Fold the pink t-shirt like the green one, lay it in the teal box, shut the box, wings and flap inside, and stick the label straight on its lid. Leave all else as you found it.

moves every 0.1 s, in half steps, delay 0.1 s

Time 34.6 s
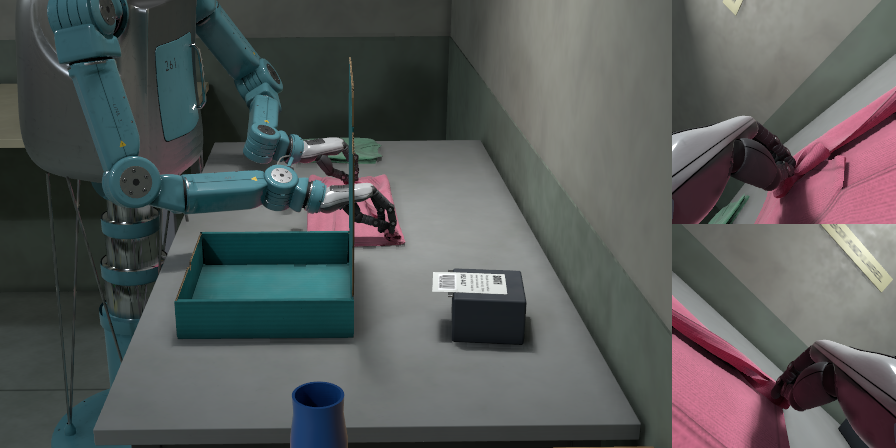C521 R522665679561579501579439500000t512556617i520541620m503559628e408631649 L507662750555581520424559472000t514455622i521446625m504446625e453619804

R483500501 L499502501
R480500498 L497504500
R482500499t507517490i499490494
R490500499500500503500t506509495i500496497m501487492 L499500499499500501500t505479490i499517492m501507496
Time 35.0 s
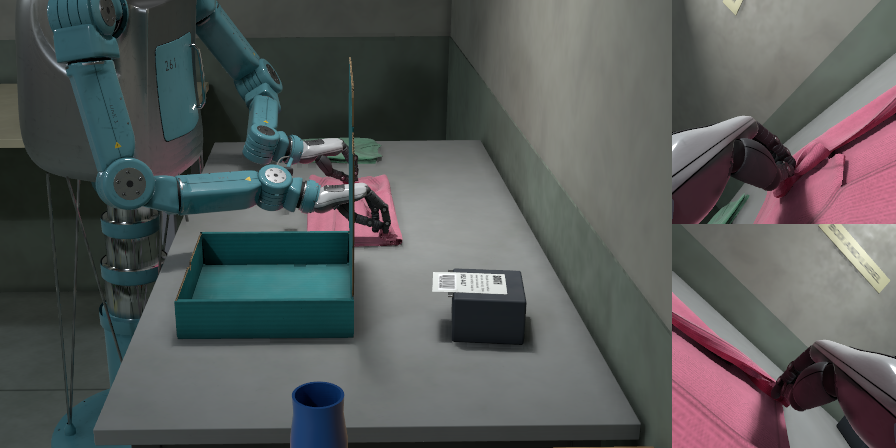C521 R519665679561579501579439500000t512556617i520541620m503559628e405631649 L507662750555581520424559472000t514455622i521446625m504446625e453620804

R496500499500500508500t504494503i500506502m501493495 L500500500499498504500t503495498i500506497m500501499
R500496500499500518500t503477507i501519506m501503498 L500500500495500514500t502513502i501492500m500492500
R500496500498500528500t503479508i499515506m501498498 L499498499491500522500t502509502i502496500m500496500
R497496500499500534500t504471507i500516504m501503498e545472457 L496498499490500526500t502515502i501490501m500491501e509488514
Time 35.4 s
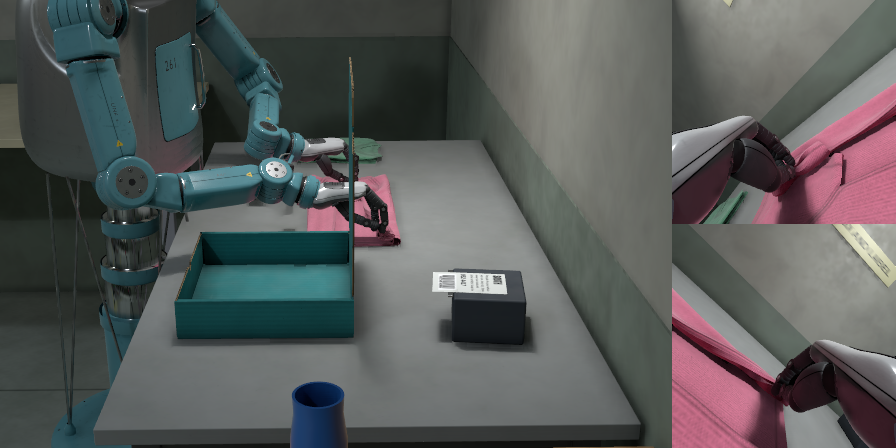C521 R518664679554584500584446500000t512551619i521547622m504560626e406630645 L507662750549585518420552471002t515460623i521444624m504442624e453619805

R492498500499500534500t505483504i500510502m500500499 L491500498489500530500t500506501i500496501m500497501
R486498501500500533500t501491500i500509500m500506500 L488500495489500530500t500508500i500492500m500493500
R483498501500500533500t499501499i500503500m500502500 L483502492489500530500t500502500i500498500m500498500
R479500500500500533500t499496500i500507500m500507500 L480502492489500530500t500506500i500494500m500493500
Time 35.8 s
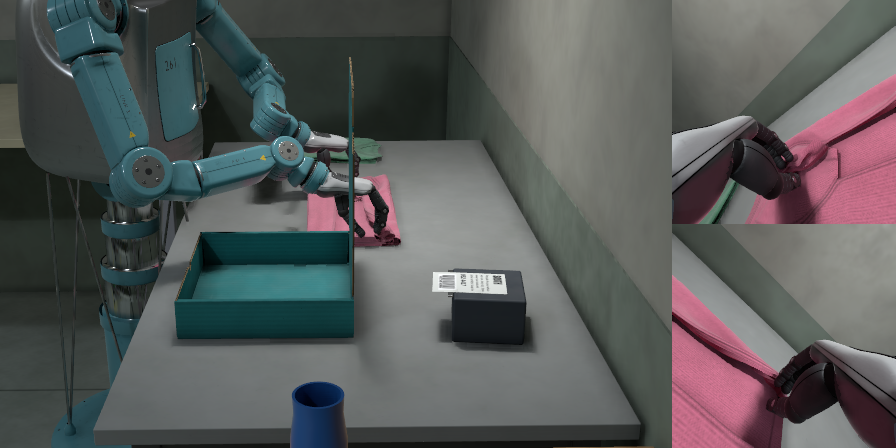C521 R515665679532595500595468500018t516529624i521562625m504563625e415625638 L504663749530595511411532467020t515471624i521435625m504436625e455617807

R477500501500500530500t500493500i500508500m500508500 L477502493491500527500t500506500i500494500m500493500
R476500500500500524500 L474502493493500523500t500506500
R475500501501500520500e512490490 L473504491494500519500
R475498501499500516500t500498500 L473502491495504514500
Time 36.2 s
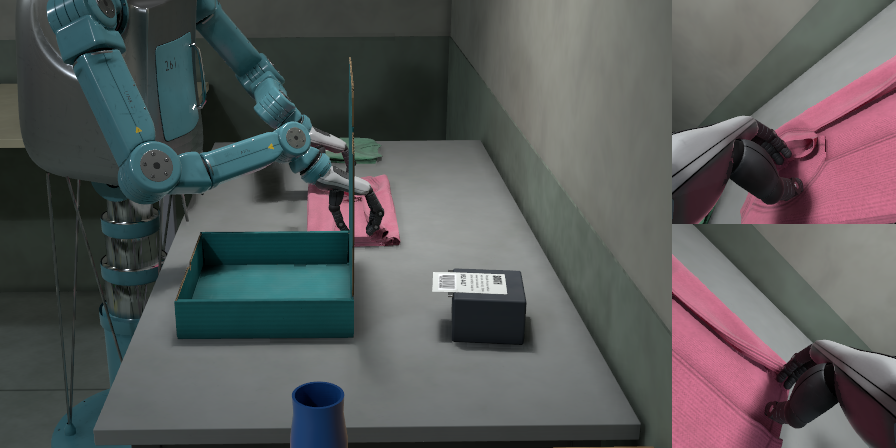C521 R509665679512599500599488500032t515523624i521570625m504571625e419623636 L498664747511599504407512466033t515477624i521429625m504429625e454617808

R475498501501500511500 L470500491496508510500
R475496504500500508500 L470498491496510507500e499496510
R476494503500498506500 L470494491497514506500
R475480501500496503500 L476480491500518503500
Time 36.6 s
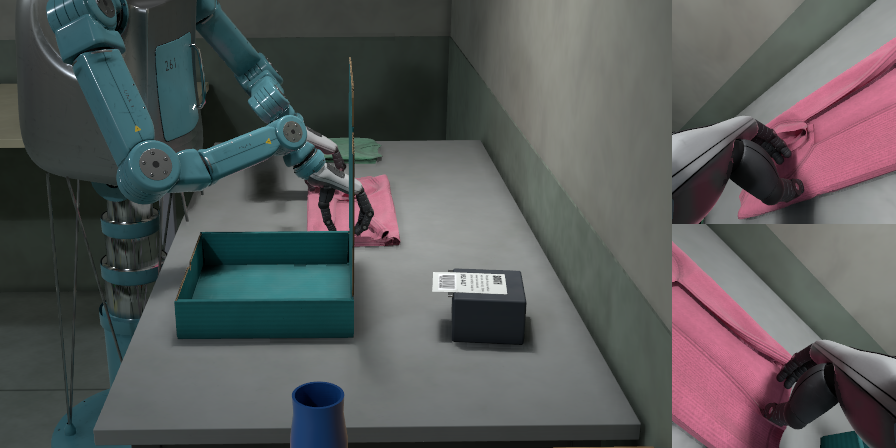C521 R503664679504600500600496501034t515522624i521571625m504571625e419622634 L491664745504600501404504471034t515478624i521429625m504428625e453617810

R472464501499492501500 L480464492500522500500
R469448501500488500500 L490446493500524500500
R469442499500484500500 L498438493500526500500
R472450498501482501500 L503442494500524500500
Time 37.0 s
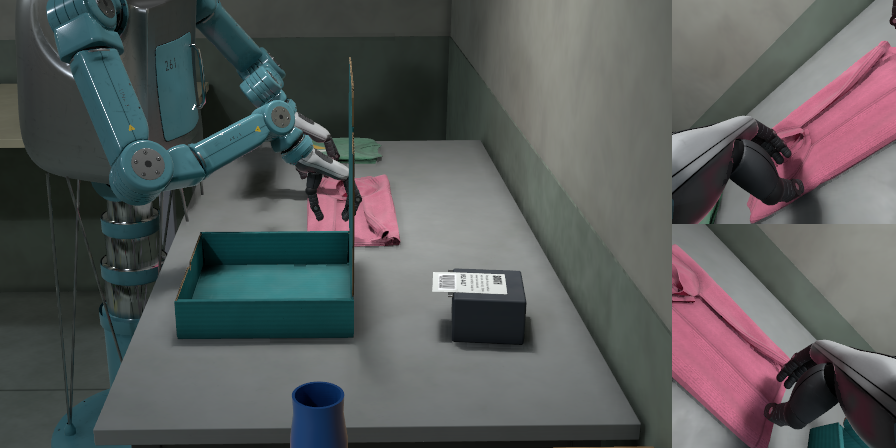C521 R497656680504600500600496508034t515522624i521571625m504571625e417621630 L488655744504600500401504487034t515478624i521429625m504428625e455615813

R477462501501482501500 L505452494500520500500e522474512
R486478501499488501500 L504472498500512500500
L501490499
hold
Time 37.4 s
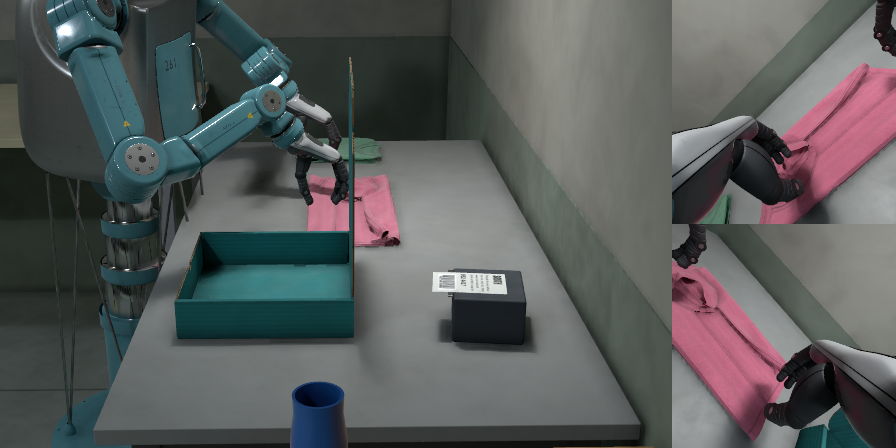C521 R493649679504600500598496518034t515522624i521571625m504571625e416618625 L488646743504600500400504500034t515478624i521429625m504428625e458610816

hold
R500500500501496499500 L510500495500504500500
R499502499501490499500i500501500m500501500 L521500492500512500500
R496502499500484500500 L532500486500520500500
R496504499500478500500t500499500 L539500478500524500500t500501500i500499500
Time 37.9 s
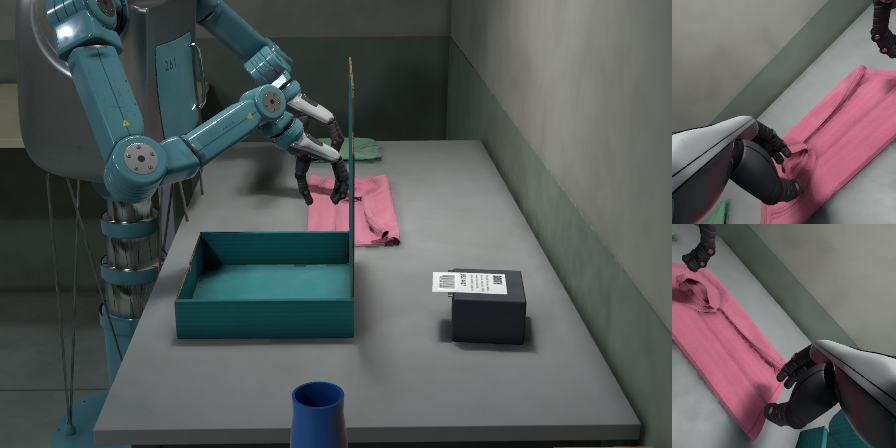C521 R492649679504600501598496522034t515522624i521571625m504571625e415617624 L491646742504600500400504504034t515478624i521429625m504428625e459609816

R497504497501476499500 L543500474500526500500
R496504496501476499500 L541500473500528500500m500499500
R496504496501478499500 L538502470500528500500
R494504497501478499500i500501500m500501500 L537502469500528500500
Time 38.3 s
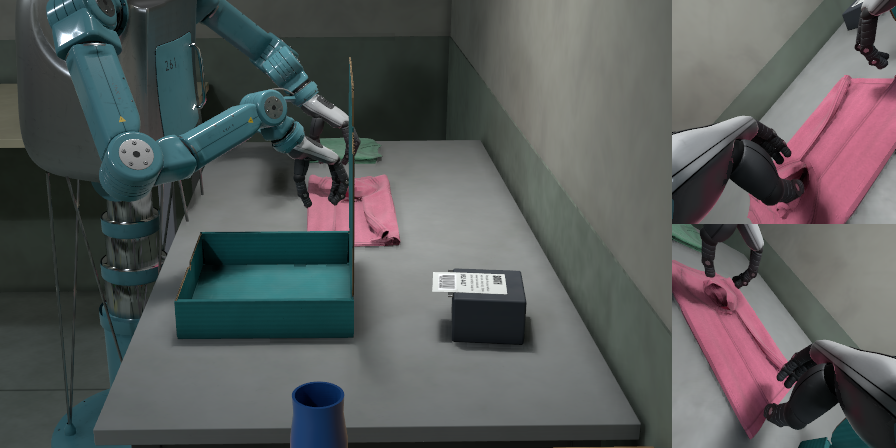C521 R492650679505600501593495538036t515522624i521572625m504572625e415615620 L499646737504600500403504523036t515479624i521428625m504428625e463606815

R497506497500476500500 L537502466500528500500
R497506497500476500500t500499500 L535500464497526500500t500501500i500499500
R497504497501476499500 L532500462497526500500e523484483
R497506497503476500500 L529502462499528499500
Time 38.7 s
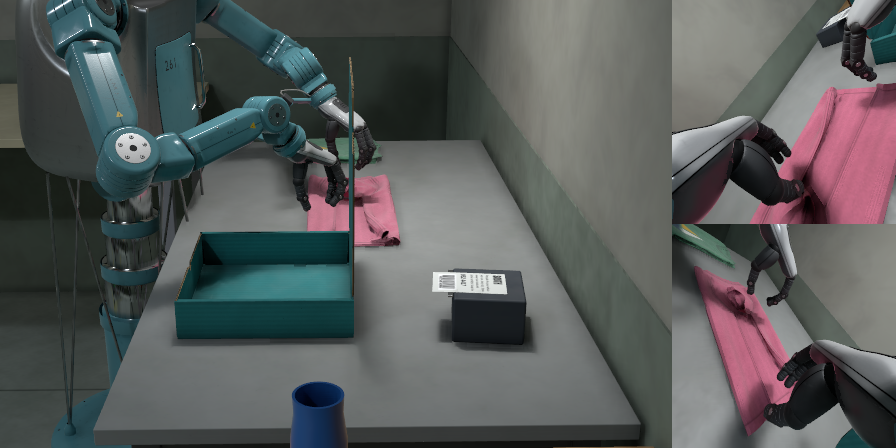C521 R491651678505600502585495553037t515521624i521573625m504573625e415612616 L507647729503600499409503542036t515479624i521428625m504427625e467603812

R498506496503478500500 L528502460500528500500
R500506497501478499500t500499500i500501500m500501500 L526502459500526500500t500501500m500499500
R500506497500476500500 L522502458499526499500
R500506497500476500500 L521504457499528499500i500499500
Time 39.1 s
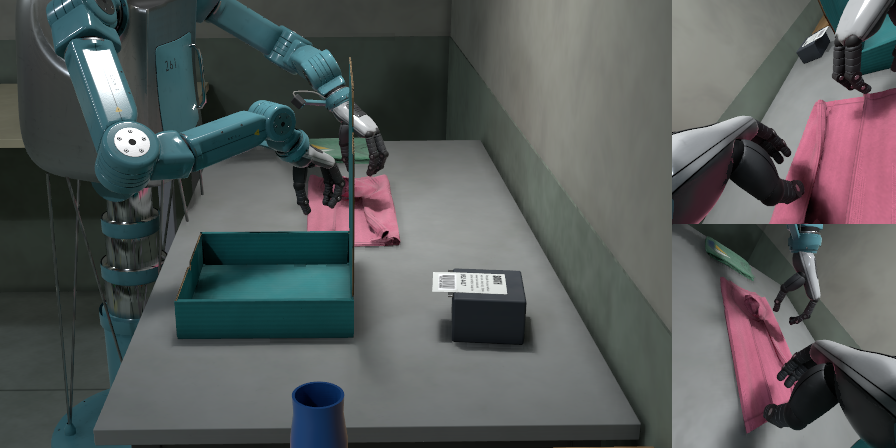C521 R490652678505600505574493567038t515521624i521573625m504573625e415609613 L513647721503600498420503560037t515479624i521427625m504427625e472600807

R500506497501476499500 L521506454500526500500
R500508497501476499500 L520508451500526500500
R501508496500476500500 L517510448500526500500
R500510497501476501500t500499500m500501500 L519512447500526500500t500501500m500499500
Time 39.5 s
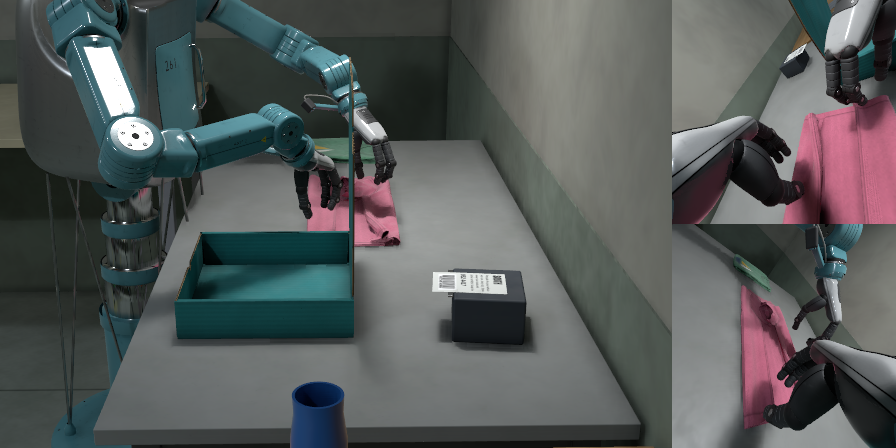C521 R490653677505600506561492579039t515520624i521574625m504574625e417607612 L517649711502600498433503574039t515480624i521426625m504426625e476598799

R501510499501476501500 L517516443500526500500
R501510499500476500500i500501500 L517520440499526499500i500499500
R501510496501476499500 L517520437499526499500
R501510496501476499500t500499500 L515522436500526500500
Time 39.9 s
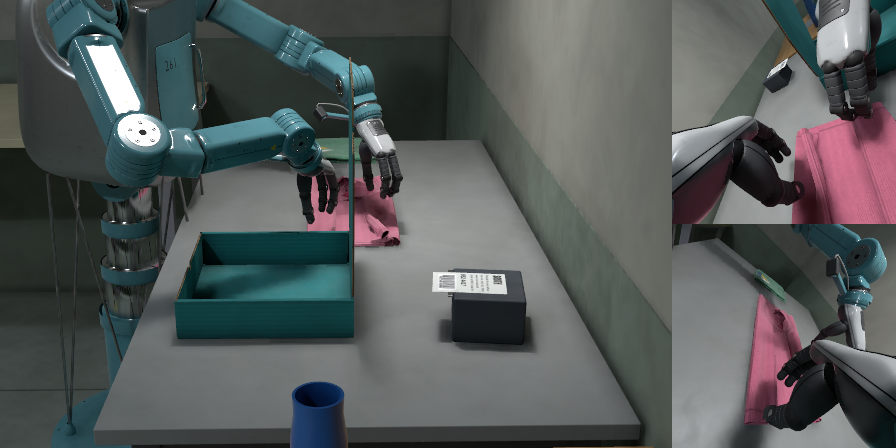C521 R490656677503600507546492589040t515519624i521574625m504575625e420606613 L521652698502600497449503586040t515481624i521426625m504425625e479597786

R501512496500478500500 L512522433500526500500
R501512499500478500500 L511522434499526499500
R501510499500482500500 L509520446499520499500
R501506499500486500500 L505516462500514500500e487484428
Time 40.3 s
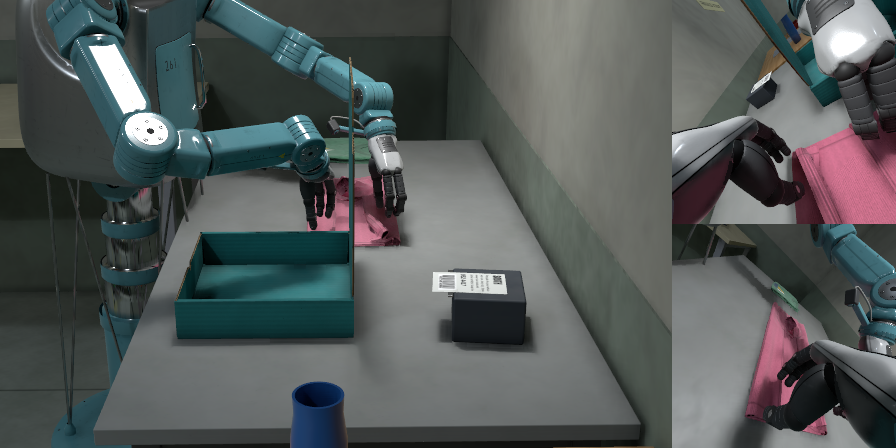C521 R491658676503600508530492595041t515519624i521575625m504575625e423606615 L524657684501600497467503594040t515481624i521425625m504425625e478595767

R501502499 L505508480501508499500e492484458
R501500499500498500500
hold
hold
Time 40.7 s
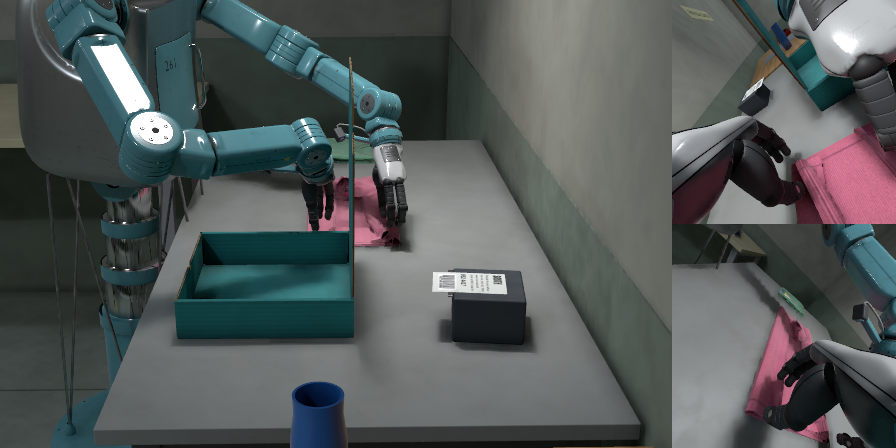C521 R491659676502600508523491597041t515519624i521575625m504575625e424606616 L525659679501600497474503596040t515481624i521425625m504425625e476593757

R500502500 L500502500
R500512500e496522507 L499512499e490530499
R500526500e492550515 L499526499e481562497
R499532501e492560517 L501532501e480572495
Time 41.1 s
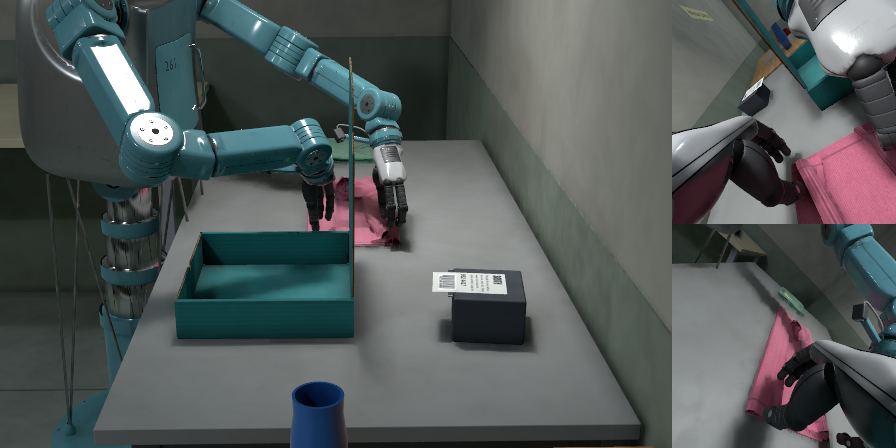C521 R491660676502600508524491597041t515519624i521575625m504575625e424607617 L525660678501600497474503596040t515481624i521425625m504425625e475595756

R500522500e494548516 L501522501e483558492
Re495528512 L501508501e484532491
L500500500
hold
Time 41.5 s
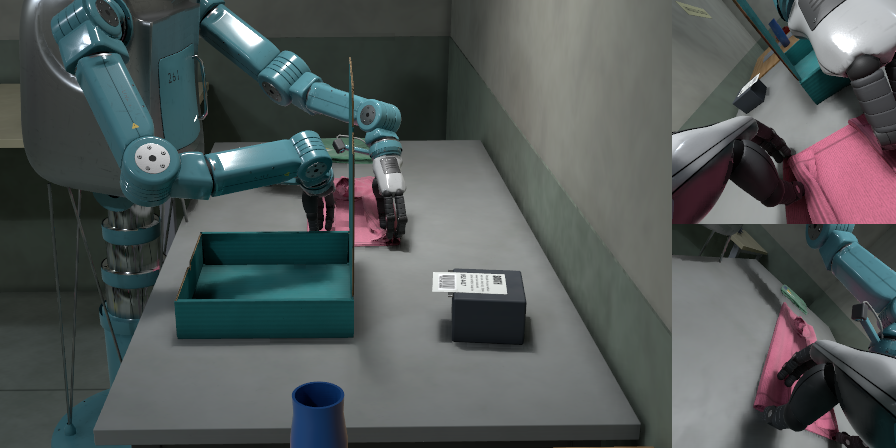C521 R491664676502600508524491597041t515519624i521575625m504575625e422617620 L525664679501600497473503596041t515481624i521425625m504425625e472607755

L500502500500500500500
hold
hold
R501500501 L498500496
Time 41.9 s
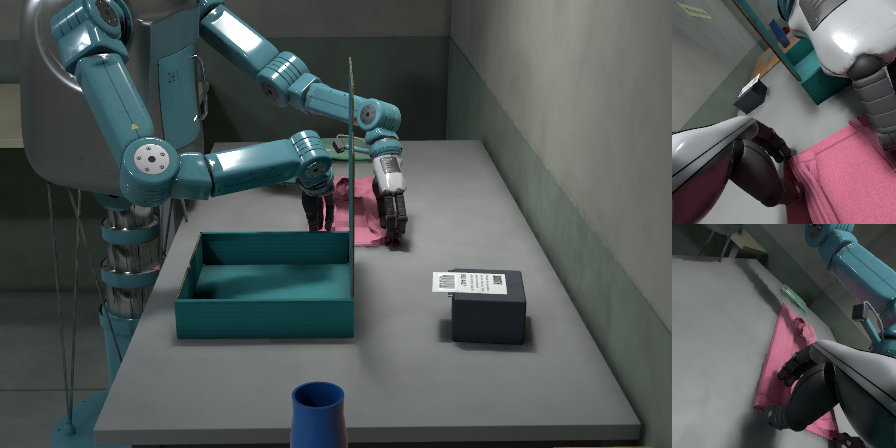C521 R491664676502600508524491597041t515519624i521575625m504575625e422617620 L525664679501600497474503596041t515481624i521425625m504425625e471607755

R501502501499498501500 L497500492501502501500
R503504503499496501500 L494504486503502500500
R503506503499494501500 L494508483504502501500
R501510501 L495510487504502501500e505476477
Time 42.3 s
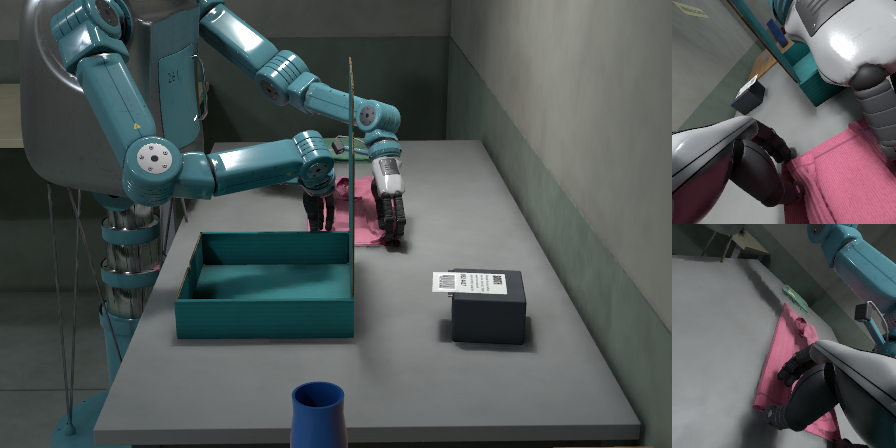C521 R491665676501600508522492597041t515519624i521575625m504575625e423617620 L524665677501600498474502597041t515481624i521425625m504425625e471606753

R501514501 L500512494e505480486
R500514500 L500514500e502490491
R500514500 L500514500e500494492
Le500496494
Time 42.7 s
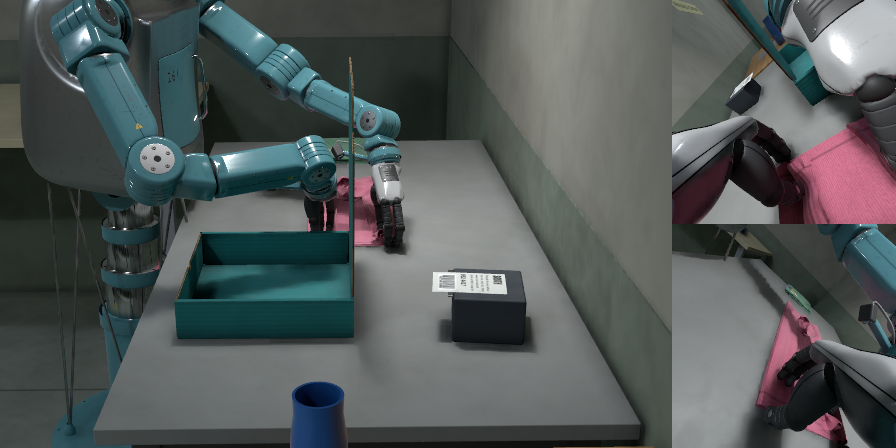C521 R492667676501600507521493598041t515519624i521575625m504575625e424618622 L523667675500600500475500597041t515481624i521425625m504425625e472602749

R500506500497498500500
L500508500t501500500
R499506499500500500500
hold
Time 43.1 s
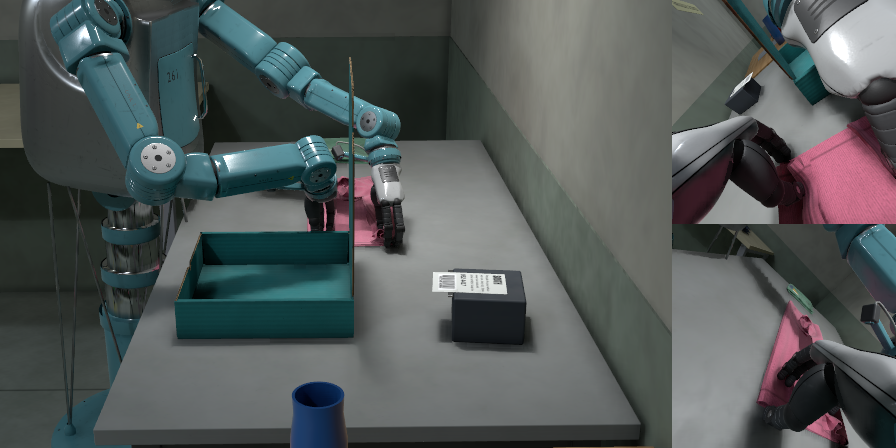C521 R492668676501600506520494598041t515518624i521575625m504575625e424618622 L523668675500600500475500597041t515482624i521425625m504425625e472601748

Rt500501500i500499500m500499500 Li500501500m500501500
R500506500t500504500i500497500 Lt501497500i500502500
Rt501511498i499493499m500496499 L500506503t500500501i499500500
Rt501518497i499489498m500494499 Lt500496500i500502500m500501500
Rt501516497m500494499 Lt500499500i500501500
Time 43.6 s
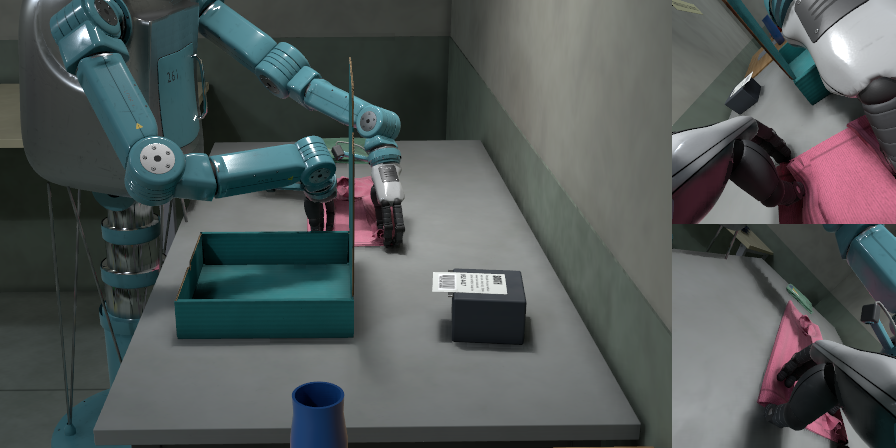C521 R492668676501600507520493598032t515525623i521571625m504572625e424618622 L524668675500600500475500597040t515481624i521426625m504426625e472601748

R500504500t501511497i500492498m500495499 Lt500497500
R501502501t500504500i500496500m500497500 L500508503t501489498i500506499m500504499
R500502503t500499501i500498500 L499506504t500497500i500503500m500503500e506504514
R500502503t499488504i500505502m500502502 L499506504t500492499i500505500e508504515
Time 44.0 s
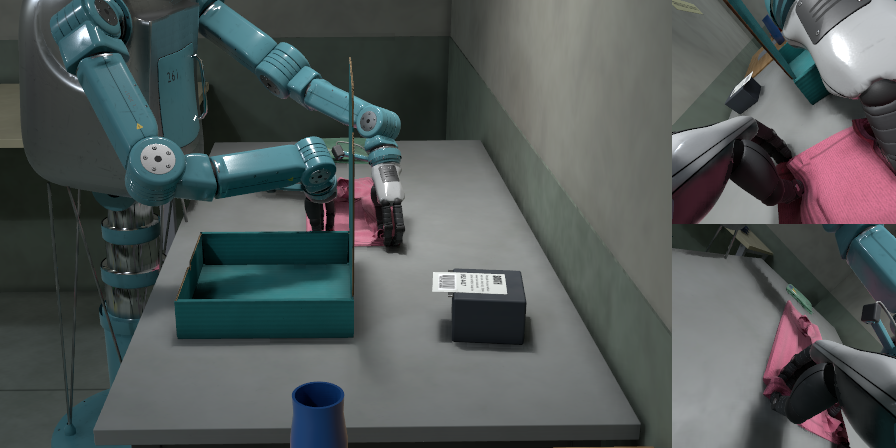C521 R492668677501600507520493598013t516537621i521563624m504566624e424618622 L524668676500600500475500597032t515476624i521430625m504429625e472601748

Rt499487503 L499506504t502480495i499513497m500507498e505504513
R500502503t499491502i501505502m500502502 L499506504t503467488i499522493m500512496e503504511
R500504503i501501501m500500501 L499506504t503469487i499520492m500513496e503504511
R500506503t500499500m500499500 Lt502482493i500512496e505502510
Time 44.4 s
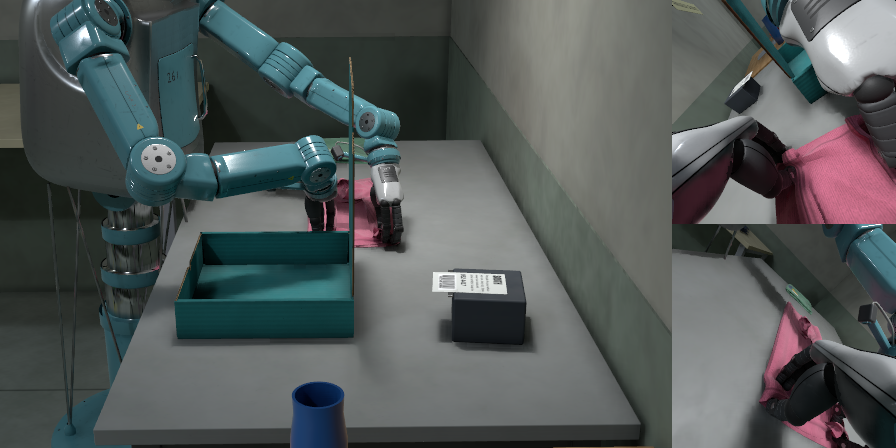C521 R492668677501600507520493598025t515527624i521567625m504568625e424618622 L523668677500600500475500597004t516459620i521442622m504438622e473601751

R500506503t500502500i500498500 L500502503t501486495i500511497m500505500
R502506504t501511498i499493498m500497499 L499502504t501489496i500509497
Rt502522493i499487495m500493497 L499502504t501490496i499510497
R500506503t503532487i499480492m500489496 L500504506t500494498i499507498m500504499e505496507
